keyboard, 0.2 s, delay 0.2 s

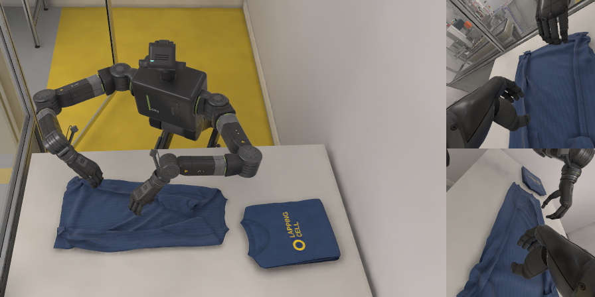R -405 1556 1140, 0 100 0, 96 0 -27, 40, tips 15 19 124, 21 75 126, 4 75 125, -12 75 122, -28 77 109. L -187 1542 1018, 0 100 0, 87 0 49, 41, tips 15 -19 124, 21 -74 125, 4 -75 125, -12 -75 122, -28 -77 109. Base. Camera 2465, 6 76 65, 100 -8 0

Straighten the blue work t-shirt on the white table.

R> d1 L> x1 B -4 2 5.5
